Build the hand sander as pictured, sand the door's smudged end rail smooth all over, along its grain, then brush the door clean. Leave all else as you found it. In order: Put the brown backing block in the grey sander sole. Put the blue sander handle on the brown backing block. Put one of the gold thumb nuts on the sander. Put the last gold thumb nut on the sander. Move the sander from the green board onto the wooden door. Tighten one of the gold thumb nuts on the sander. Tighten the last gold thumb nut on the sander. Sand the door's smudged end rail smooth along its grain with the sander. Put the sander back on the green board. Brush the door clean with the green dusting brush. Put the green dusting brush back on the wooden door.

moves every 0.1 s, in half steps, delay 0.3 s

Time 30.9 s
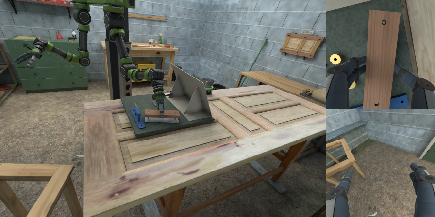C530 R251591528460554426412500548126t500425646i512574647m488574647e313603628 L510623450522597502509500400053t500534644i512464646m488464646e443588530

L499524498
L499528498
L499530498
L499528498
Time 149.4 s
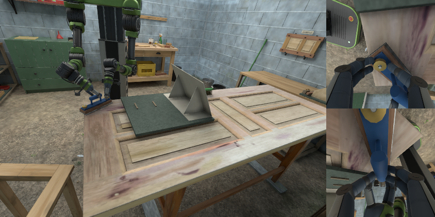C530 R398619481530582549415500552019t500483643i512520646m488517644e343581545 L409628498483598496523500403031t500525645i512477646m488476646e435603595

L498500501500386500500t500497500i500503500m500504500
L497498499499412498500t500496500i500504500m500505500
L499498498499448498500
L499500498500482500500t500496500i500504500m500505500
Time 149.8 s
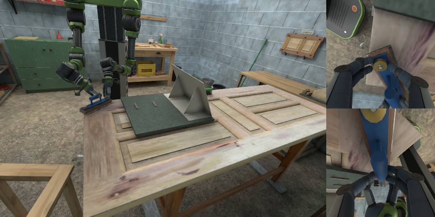C530 R398619481530582549415500552019t500483643i512520646m488517644e343581545 L409628498485598490557500418033t500526645i512476646m488475646e434603594

L500500500500508500500t500496500i500504500m500505500
L500500500502550499500
L501500497502592499500t500496499i500503499m500503499
L501502497500618500500t500485494i500511496m500511496
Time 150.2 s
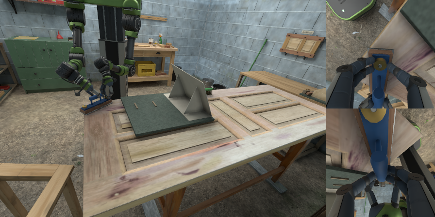C530 R398619481530582549415500552019t500483643i512520646m488517644e343581545 L409628498491598485584500447025t500522645i512480646m488480646e431603590

L500500496498622501500t500475488i500517493m500518492
L501500497498590501500t500476489m500517493
L501498497498554501500t500483493i500513496m500511496
L502498499498518501500t500495499i500505499m500503499
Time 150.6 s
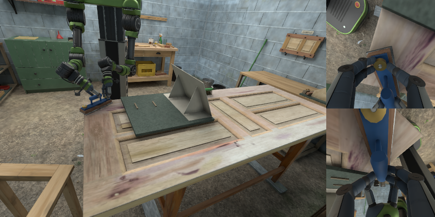C530 R398619481530582549415500552019t500483643i512520646m488517644e343581545 L409628498486599492554501416021t500521645i512482646m488482646e433603594

L502498499498500501500t500502501i500499500m500499500
L503498501498490501500t500504501i500499500m500497500
L501500502500486500500t500505500i500498499m500496500
Lt500505500i500497500m500496500
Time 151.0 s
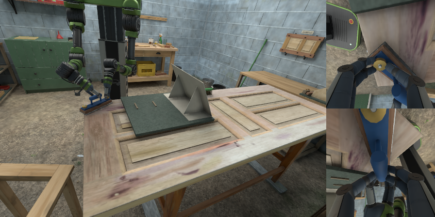C530 R398619481530582549415500552019t500483643i512520646m488517644e343581545 L408628498483599498516500401019t500519644i512480646m488484646e434603595

Lt500503500
L500500500500498500500m500496500
Lt500501500
Li500499500
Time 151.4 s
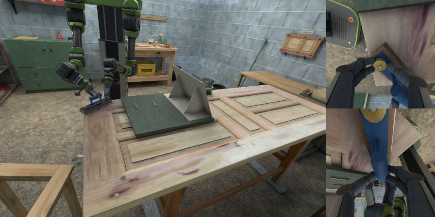C530 R398619481530582549415500552019t500483643i512520646m488517644e343581545 L409628498483599496522500403027t500524645i512478646m488480646e434603595

L500500500500494500500m500498500
L498500501500460500500i500499500
L499500503500420500500
L499500503500390500500
L501498502500384500500t500497500i500504500m500504500
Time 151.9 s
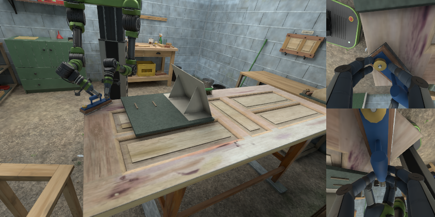C530 R398619481530582549415500552019t500483643i512520646m488517644e343581545 L409628498483599496524500403032t500525645i512476647m488476646e434603595

L500498500499412498500t500496500i500505500
L500500500499448498500m500504500
L499500498500484500500t500496500i500505500m500504500
L500500500500510500500t500496500i500505500m500504500
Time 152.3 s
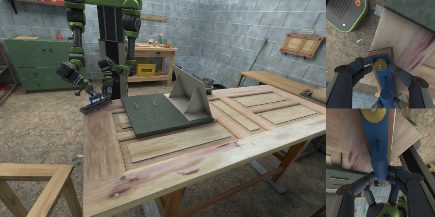C530 R398619481530582549415500552019t500483643i512520646m488517644e343581545 L409628498487598488571500429033t500525645i512476647m488475646e433603593

L501500497500550500500i500499500m500504500
L501502497500590500500t500496499i500504498m500503499
L501502497500618500500t500486494i500513495m500510496
L501500497500622500500t500477489i500521492m500517493
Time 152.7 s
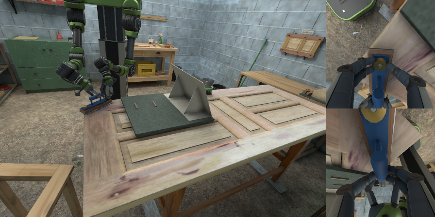C530 R398619481530582549415500552019t500483643i512520646m488517644e343581545 L409628498491598485583500445024t500521645i512480647m488480646e431603590

L501498497498592501500t500476489m500518493
L501498497498554501500t500483492i500513495m500513495
L500498500498520501500t500495499i500504499m500505499
L500498500498500501500t500501500i500499500m500499500
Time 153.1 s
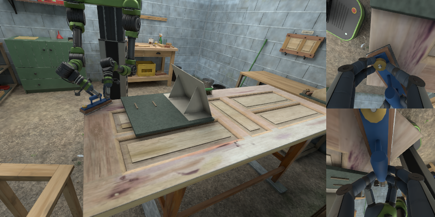C530 R398619481530582549415500552019t500483643i512520646m488517644e343581545 L409628498484599495538501408019t500519644i512483646m488482646e434603594

L500498500498492501500t500503501i500498500m500498500
L498498501498488501500t500504500i500496500m500497500
hold
L500500500t500503500i500497500m500498500
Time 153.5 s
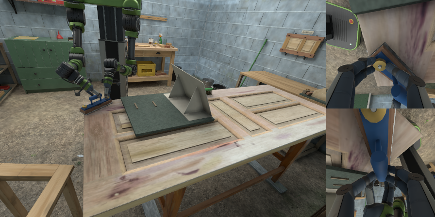C530 R398619481530582549415500552019t500483643i512520646m488517644e343581545 L409628498483599497518500402021t500520645i512482646m488481646e434603595

Lm500498500
Lt500502501i500498501m500498500
Lm500498500
L500500500500492500500i500498500
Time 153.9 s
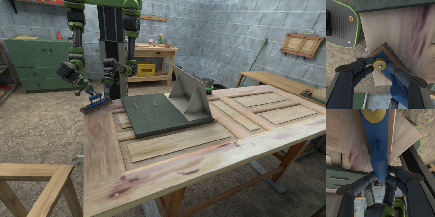C530 R398619481530582549415500552019t500483643i512520646m488517644e343581545 L409628498483598496523500403029t500524645i512478646m488478647e435603595

L499500503502458499500t500501500i500499500
L499502503502420499500
L499502503500392500500
L498500501499386498500t500496500i500504500m500504500
L498498501497414499500t500495500i500505500m500505500
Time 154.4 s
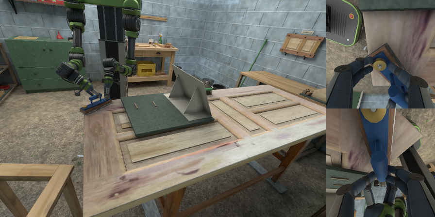C530 R398619481530582549415500552019t500483643i512520646m488517644e343581545 L409628498484598494536500407033t500526646i512476646m488476647e434603595

L500500500499448498500t500495500m500505500
L500500500500482500500t500495500i500504500m500505500
L500502500502508499500t500498500i500501500m500502500
L501502497502550499500t500490496i500507497m500508497
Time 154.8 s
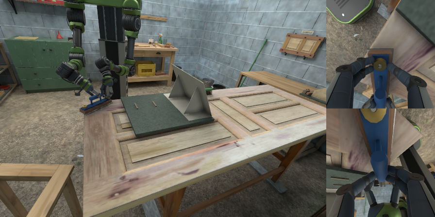C530 R398619481530582549415500552019t500483643i512520646m488517644e343581545 L409628498490598485582500442026t500522645i512479646m488479647e432603591

L501502497500590500500t500480491i500515494m500516494
L501502497500618500500t500475488i500519493m500519492
L501500497498622501500t500477489m500517493
L502498499498592501500i500521492m500515494
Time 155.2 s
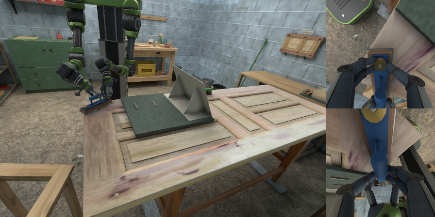C530 R398619481530582549415500552019t500483643i512520646m488517644e343581545 L409628498489599488575500434021t500520645i512481646m488481646e432603591

L502498499498554501500t500483493i500516495m500510496
L504498503498520501500t500494498i500506498m500504499
L504498503498502501500t500501500i500499500m500499500
L504500503500492500500t500502500i500498500m500498500
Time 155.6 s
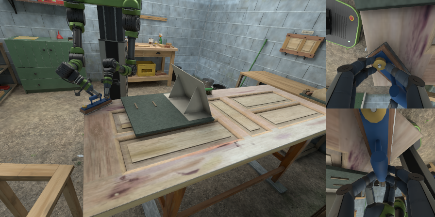C530 R398619481530582549415500553019t500483643i512520646m488517644e343581545 L408628497483599497522501402018t500518644i512480646m488485645e434603595

L504500503500490500500t500503500i500497500m500497500
L503500501500492500500t500503500i500497500m500497500
Li500498500
Lm500499499
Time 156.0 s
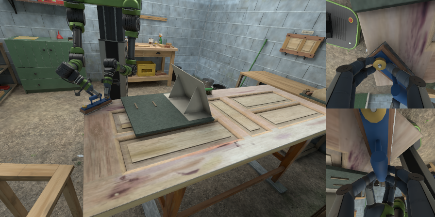C530 R398619481530582549415500553019t500483643i512520646m488517644e343581545 L408628498483598497520500402023t500520644i512478646m488482646e434603595

hold
hold
L501500502500458500500m500500499
L502500504500418500500
L499500503500388500500
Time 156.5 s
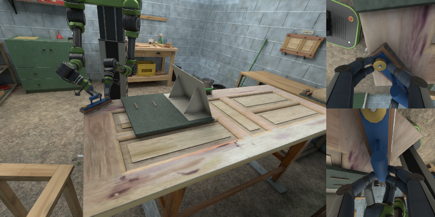C530 R398619481530582549415500552019t500483643i512520646m488517644e343581545 L409628498483598496523500403028t500523644i512476646m488479646e434603595

L499498503499386498500t500498501i500504500m500501501
L498498501499412498500i500505500
L500498500499448498500t500497501m500502501
L499500498500482500500t500496501i500504501m500500501
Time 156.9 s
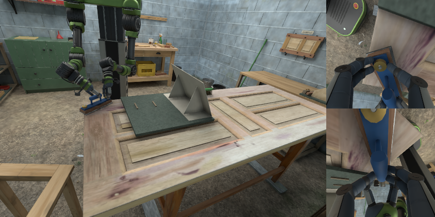C530 R398619481530582549415500552019t500483643i512520646m488517644e343581545 L409628498486598489564501423028t500523644i512476646m488479645e434603594

L500500500500508500500t500501500i500499500
L501500497502550499500t500490496i500508497m500508497
L501502497502590499500t500480490i500516493m500516494
L501500497500618500500t500475488i500519492m500519492
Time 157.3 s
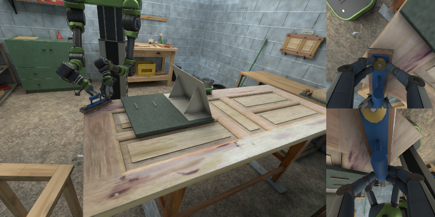C530 R398619481530582549415500552019t500483643i512520646m488517644e343581545 L409628498491598485584500446023t500520646i512481647m488479647e431603590

L498498496498622501500i500519493
L498498496498592501500t500475488i500520492m500519493
L500498500498554501500t500481492i500515495m500513496
L503500501498520501500t500494498i500506498m500503499
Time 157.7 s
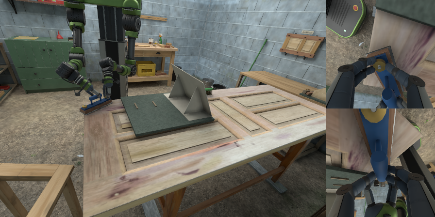C530 R398619481530582549415500552019t500483643i512520646m488517644e343581545 L409628498485599493546501411018t500518644i512482645m488482645e433603594

L504500503498502501500t500501500i500501499m500498500
L504502503500492500500t500503500i500500499m500496500
L504502503500488500500t500504500i500499499m500495500
Li500498499
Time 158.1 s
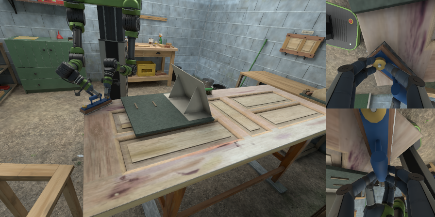C530 R398619481530582549415500553019t500483643i512520646m488517644e343581545 L408628497483598497517500401019t500518644i512480647m488483645e434603595

Lt500502500
Lm500499500
hold
hold
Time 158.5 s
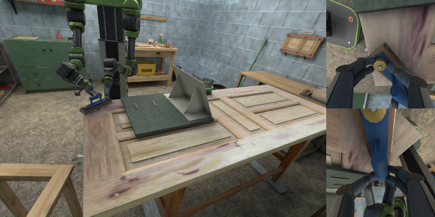C530 R398619481530582549415500552019t500483643i512520646m488517644e343581545 L409628498483598496522500403026t500522644i512479645m488478646e435603595

L498500501500464500500t500501501i500499501m500499501
L496500502500432500500t500499501i500501501m500502501
L496500502500432500500i500502501m500503501
L497500499500456500500t500497501i500504501m500504501
L500500500500484500500t500497500i500504500m500505500
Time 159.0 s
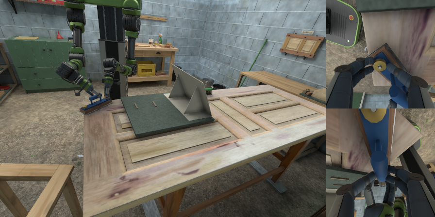C530 R398619481530582549415500552019t500483643i512520646m488517644e343581545 L409628498484598494533500405029t500523644i512477646m488477646e434603595

L500500500500506500500t500496500i500505500
L502500499500538500500t500496499i500504499m500504499
L501500497500562500500t500485494i500512496m500511496
L501500497500558500500t500476489i500519492m500518492
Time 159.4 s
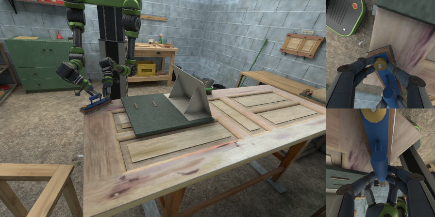C530 R398619481530582549415500552019t500483643i512520646m488517644e343581545 L408628498485598490555500416023t500521645i512480647m488481647e434603594

L499500498499538498500t500482493i500514495m500513495
L500498500499514498500t500496499i500504499m500504499
L500498500500498500500t500503501i500498500m500498500
L501498502500490500500t500504501i500497500m500497500
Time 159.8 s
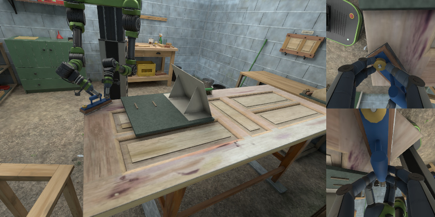C530 R398619481530582549415500552019t500483643i512520646m488517644e343581545 L408628498483598495528500404018t500518644i512482646m488483646e434603595

L501500502500488500500t500505500i500496500m500495500
L501500502500490500500t500506500i500495500m500495500
Lt500504500m500494500
Li500498500
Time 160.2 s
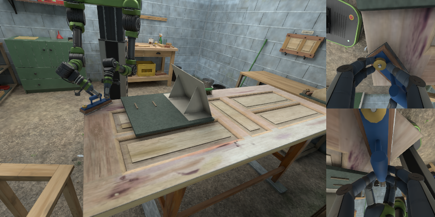C530 R398619481530582549415500552019t500483643i512520646m488517644e343581545 L408628498484599495528500404024t500521645i512479647m488481646e434603595

Lm500498500
hold
R498520505 L499498498
R500510504 L500486500
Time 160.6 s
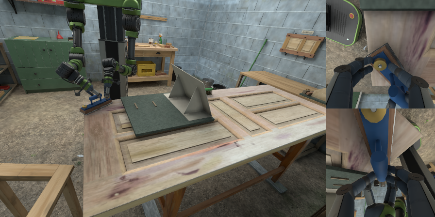C530 R398619481530582549415500552019t500483643i512520646m488517644e343581545 L409628498484599495532500405033t500526645i512475647m488475647e434603595

R499498503t500520491i500482493m500485495 L500468500
R501496502t500507498i500493499m500495499 L500448500
R499494503t500499500i500501500m500501500 L498434501499498503500t500505500i500496500m500495500
R500494504t500498500i500501500m500502500 L499432503502484514500t500510500i500491500m500491500
R499492503t500497500i500502500m500503500 L499436503506468526500
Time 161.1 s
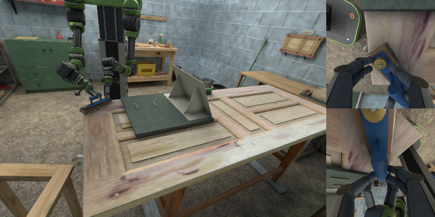C530 R398619481530582549415499552019t500483643i512520646m488517645e343581545 L409626498484599495532500405033t500526645i512475647m488475647e434603594

R497482499t500496500i500503500m500504500 L498450501510452540500
R495470494t500490501i500509500m500510501 L496464500512442548500
R490454489t500490501m500509501 L495474498514436553500
R487444486t500492501m500508501 L491478495517436554500
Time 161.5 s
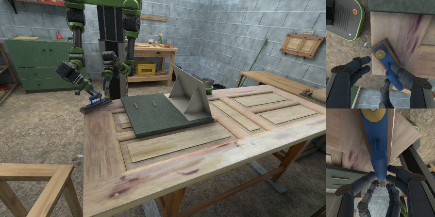C530 R398618481530582549415499553023t500480644i512523647m488519645e343581546 L408615498477597494539503408047t500533645i512469647m488468647e433603590

R472444487i500502500 L488480494518436556500
R455454490t500498501m500503501 L487482495519436555500
R435468493 L486484493521436554500
R421480498502498499500t500499500 L486484493523438553500
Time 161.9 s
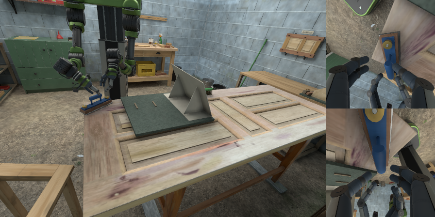C530 R397611479530582549415500553042t500470645i512530647m488528646e343580544 L407609497452587488565526429052t500535645i512466647m488466647e434603588

R405492501 L485486492525438552500
R395496503 L485488492528438553500
R393500504 L487490491529438552500
R399500506 L489490492531438552500
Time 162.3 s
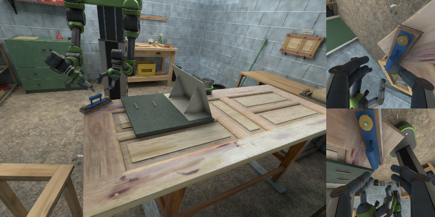C530 R388605477530582549415500552045t500468646i512531647m488531647e339579542 L404606495433570475573556461052t500535645i512466647m488466647e435603589

R410500507 L489490492533438551500
R421498506498500501500 L489492492535440550500
R438498505 L492496493538440548500
R452500505 L495500494541442549500
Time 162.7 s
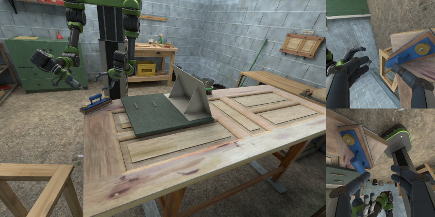C530 R370605478530581550415500552045t500468645i512531647m488531647e331581543 L402604493426553459558581498052t500535645i512466647m488466647e436603591

R470500503 L497502493543442548500
L497504493545442547500
L497506493547442544500
L497508493549444543500
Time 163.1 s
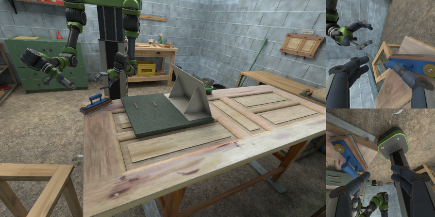C530 R358605478530582549415500552046t500468645i512531647m488531647e326582544 L400602491430542442527590533052t500535645i512466647m488466647e436603594

L497508495550446545500
L499510494552446544500
L499512494554446543500
L499510494550450540500
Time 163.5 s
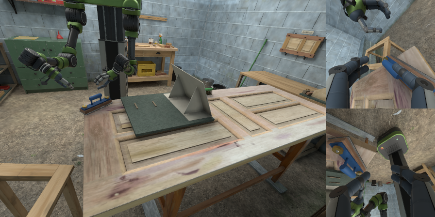C530 R356605478530582549415500552045t500468645i512531647m488531647e325581544 L400603489441542431486579560052t500535645i512466647m488466647e436603595

L501508497535466528500
L500504500518482516500
L501500502
hold
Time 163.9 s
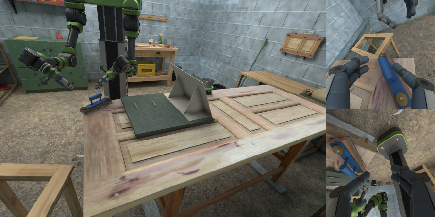C530 R356605478530582549415500552045t500468645i512531647m488531647e325581544 L400605487452550428447550569052t500535645i512466647m488466647e436603595

hold
hold
hold
hold
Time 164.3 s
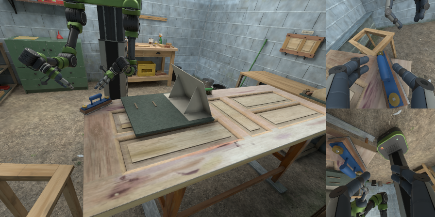C530 R356605478530582549415500552045t500468645i512531647m488531647e325581544 L400606487454552428439540568052t500535645i512466647m488466647e436603595

L501498502
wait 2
L500500500518484514500
L500504496537466527500
L498506492551454538500
L498506492552454540500
L500502496536466529500
L500500500
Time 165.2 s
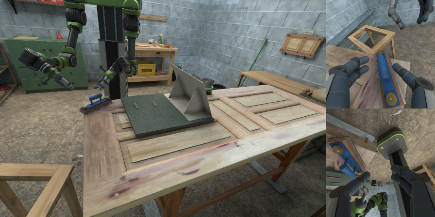C530 R356605478530582549415500552045t500468645i512531647m488531647e325581544 L400606487456556429431530566052t500535645i512466647m488466647e436603594

L501500502505494506500
hold
hold
hold
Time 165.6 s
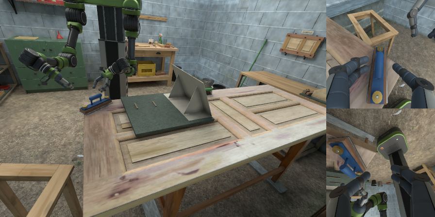C530 R356605478530582549415500552045t500468645i512531647m488531647e325581544 L400607486460565435415501553052t500535645i512466647m488466647e436603593

L498510496
L496522491
L494532487
L493534486
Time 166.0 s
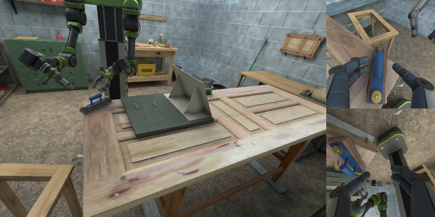C530 R356605478530582549415500552045t500468645i512531647m488531647e325581544 L400608486460564435415500552052t500535645i512466647m488466647e436603593

L494532487
L495530489
L494526492
L495522494t500496501i500504500m500504500
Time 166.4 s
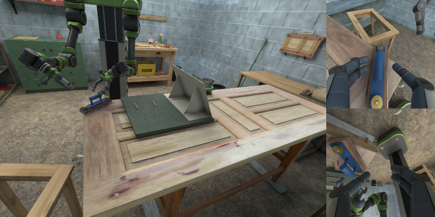C530 R356605478530582549415500552045t500468645i512531647m488531647e325581544 L399613483460564435415500552052t500535645i512466647m488466647e436603593

L496516495i500505500m500505500
L496512497t500495500i500505500
L497506499t500498500i500501500m500501500
Lt500493498i500505499m500505499
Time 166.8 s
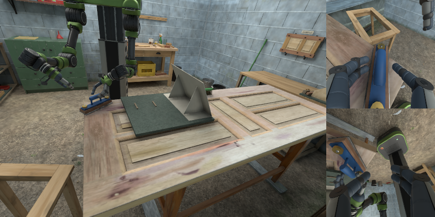C530 R356605478530582549415500552045t500468645i512531647m488531647e325581544 L398618481460564435415500552049t500534645i512467647m488467647e436603592

Lt500497500i500503500m500503500
Lt500494499i500505499m500505499
Lt500499501i500502501m500502501
L501500502t500491500i500510500m500510500
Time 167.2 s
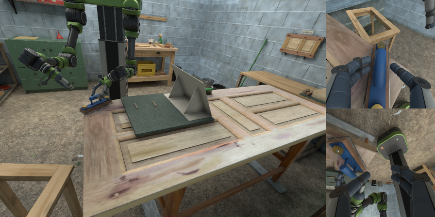C530 R356605478530582549415500552045t500468645i512531647m488531647e325581544 L398619481460564435415500552040t500529645i512472646m488472646e436603592

Lt500489501i500511501m500511501
Lt500491500i500509500m500509500
Lt500489496i500508497m500509497
Lt500479489i500514493m500517492
Lt500474486i500518492m500522490
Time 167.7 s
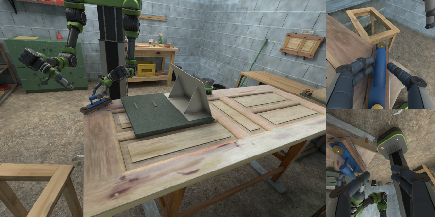C530 R356605478530582549415500552045t500468645i512531647m488531647e325581544 L398619481460564435415500552024t500521645i512480647m488479647e436603592

Lt500474486m500522490
L501498502i500517492m500522490
Lm500523490
Li500518492
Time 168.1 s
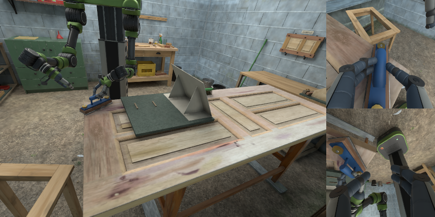C530 R356605478530582549415500552045t500468645i512531647m488531647e325581544 L398619481460564435415500552018t500518644i512484645m488481646e436603592

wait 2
L499486503
L500472504
L500454504499500503500
L500444504
L501442506499500503500i500517493m500525489
L500450504
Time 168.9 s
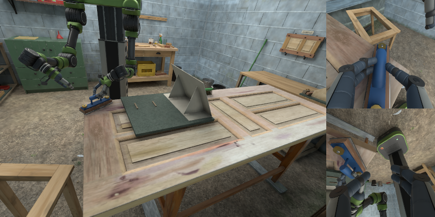C530 R356605478530582549415500552045t500468645i512531647m488531647e325582544 L398618481460565435415500552018t500517644i512484645m488480647e436603592

L500468504501500502500
hold
hold
hold
